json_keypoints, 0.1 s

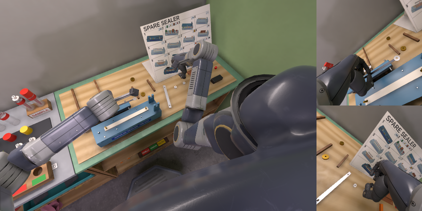R 484 -375 126, 0 0 -100, 100 -4 0, 15, tips 17 26 106, 17 68 108, 6 43 74, -10 40 66, -22 39 59. L 459 -20 120, 0 0 -100, -100 2 0, 0, tips 17 -37 105, 19 -52 107, 7 -44 68, -10 -41 60, -21 -40 55. Base. Head -30 60. Camera 91 -34 683, 43 -25 -87, -50 -87 0
{"right": {"points": [484.1, -374.9, 246.3, 466.5, -374.3, 126.4, 501.1, -375.7, 126.3], "thumb": [17.1, 25.9, 106.5], "index": [17.1, 67.8, 108.1], "middle": [6.1, 43.2, 73.7], "ring": [-10.0, 40.0, 66.1], "little": [-21.9, 39.3, 59.1]}, "left": {"points": [458.5, -20.8, 240.2, 448.9, -20.2, 120.2, 468.9, -20.6, 120.2], "thumb": [17.2, -36.7, 105.2], "index": [19.2, -52.0, 107.1], "middle": [6.6, -43.6, 68.5], "ring": [-9.7, -41.1, 60.4], "little": [-21.4, -40.1, 55.0]}, "base": [0.0, 0.0, 0.000], "head": [-0.524, 1.046]}

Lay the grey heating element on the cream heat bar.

{"right": {"points": [484.2, -374.7, 246.1, 466.4, -374.0, 126.1, 501.2, -375.5, 126.0], "index": [17.4, 67.6, 108.1], "middle": [6.1, 43.3, 73.3], "ring": [-10.0, 40.1, 66.0], "little": [-21.6, 39.3, 59.1]}, "left": {"points": [422.7, -41.5, 228.2, 412.9, -41.0, 108.2, 432.9, -41.1, 108.2], "thumb": [17.8, -39.0, 104.3], "index": [19.6, -50.1, 105.9], "middle": [6.6, -43.6, 68.6], "ring": [-9.8, -41.3, 60.2], "little": [-21.1, -39.6, 55.3]}, "base": [0.0, -0.2, 0.000]}
